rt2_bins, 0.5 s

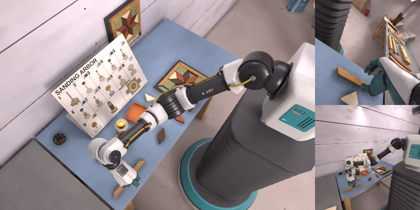R 435 -413 56, 0 1 -100, 13 99 1, 32, tips 15 24 124, 24 70 125, 6 70 125, -10 40 66, -22 39 60. Base. Camera 559 -234 1051, -42 -23 -88, -52 85 3

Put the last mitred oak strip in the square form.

0 130 123 123 128 128 131 171 128 128 128 128 128 128 128 128 128 128 128 128 128 128 128 128 128 128
